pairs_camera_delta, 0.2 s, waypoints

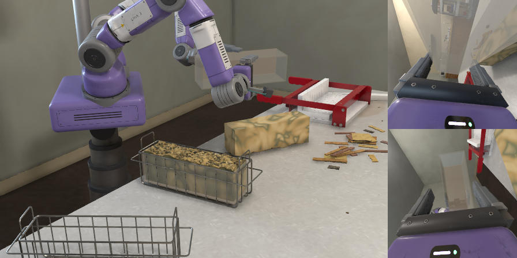R 183 -171 1479, 41 -33 85, 4 94 35, 94. L 148 -221 1624, 81 23 -54, 1 91 42, 90. Camera 629, -4 -94 -35

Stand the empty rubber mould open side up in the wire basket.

R: position x=-7 y=-9 z=+23 rotation rx=-0.1 ry=-0.1 rz=+0.0 | L: position x=-4 y=-3 z=+4 rotation rx=-3.9 ry=+0.8 rz=-0.9 grip=-10
